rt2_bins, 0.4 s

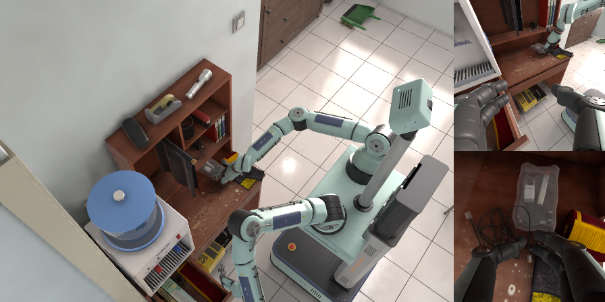R 639 196 691, 41 6 -91, 14 -99 0, 11, tips 0 -17 177, 15 17 178, -15 17 178. L 240 593 899, 75 -40 -53, -47 -88 0, 81, tips 0 53 176, 15 -51 178, -15 -51 178. Camera -78 971 2614, 36 -40 -84, -76 -65 -2

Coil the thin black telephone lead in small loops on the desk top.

0 130 128 124 128 128 128 255 128 133 128 128 123 128 128 125 128 128 128 128 128 128 128 119 128 128 128 128 128 128 128 128 128
